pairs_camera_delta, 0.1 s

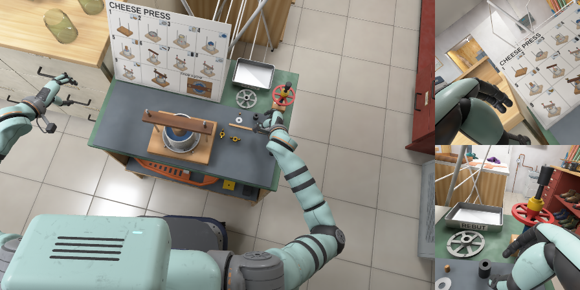R 161 -93 1076, -45 -8 89, 60 -77 23, 18, tips 13 18 104, 13 61 106, 5 37 62. L -455 -164 954, 30 -8 95, -21 97 15, 46, tips 13 -10 105, 18 -69 106, 3 -69 105. Base. Camera 1069, 0 -29 -96

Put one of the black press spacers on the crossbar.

R: position x=-3 y=-3 z=+6 rotation rx=-0.1 ry=+0.2 rz=+0.5 grip=-1 thumb thumb_x=+0 thumb_y=+0 thumb_z=+0 index index_x=+1 index_y=-1 index_z=-1 middle middle_x=+0 middle_y=+0 middle_z=+0 | L: position x=+0 y=+0 z=+0 grip=-1 thumb thumb_x=+0 thumb_y=+1 thumb_z=+0 index index_x=+0 index_y=+0 index_z=+0 middle middle_x=+0 middle_y=+0 middle_z=+0 | base forward=+0 left=+0 turn_left=+0.0
